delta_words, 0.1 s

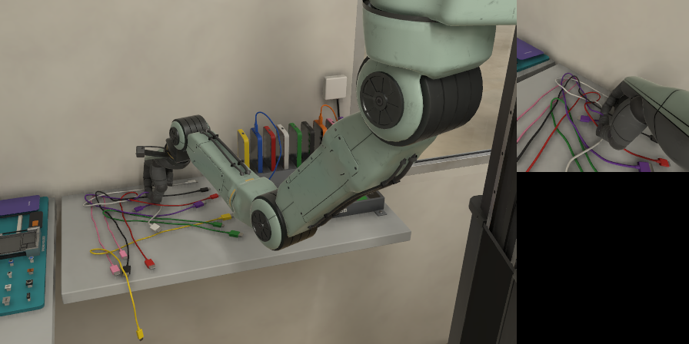R -269 745 1259, -24 97 -9, -36 0 93, 0, tips 22 49 127, 26 61 129, 8 54 78, -13 50 70. Camera 1612, 0 47 88, 100 1 0

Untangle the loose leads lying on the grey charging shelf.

R right 0 open 5t501488501i497516501m500498510r500499509
